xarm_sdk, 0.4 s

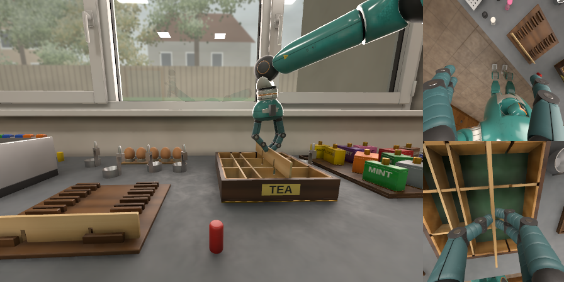R 377 -548 105, -4 -9 -99, -70 -70 10, 0, tips 0 -8 145, 12 7 146, -12 7 147. L 486 145 416, 0 0 -100, 0 -100 0, 126, tips 0 75 145, 12 -74 147, -12 -74 147. Base. Head -46 9. Camera 165 -67 205, 69 -71 -16, -72 -70 0
right.set_servo_cartesian([377.2, -548.1, 104.6, 174.5, -2.0, -44.8])
right.set_gripper_position(0)
right.move_thumb(0.0, -8.1, 144.7)
right.move_index(11.5, 7.4, 145.9)
right.move_middle(-11.5, 7.4, 146.5)
left.set_servo_cartesian([485.7, 144.8, 415.6, -180.0, 0.1, 0.1])
left.set_gripper_position(850)
left.move_thumb(0.0, 75.1, 145.4)
left.move_index(11.5, -74.1, 146.5)
left.move_middle(-11.5, -74.1, 146.5)
base.move(0.0, 0.0, 0.0)
head.move(-45.9, 9.2)

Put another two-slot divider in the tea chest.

right.set_servo_cartesian([377.1, -548.2, 94.6, 174.5, -0.3, -44.8])
right.move_thumb(0.0, 21.0, 126.6)
right.move_index(11.5, -15.9, 133.5)
right.move_middle(-11.5, -17.9, 132.2)
left.set_servo_cartesian([485.6, 144.9, 415.6, -180.0, 0.1, 0.1])
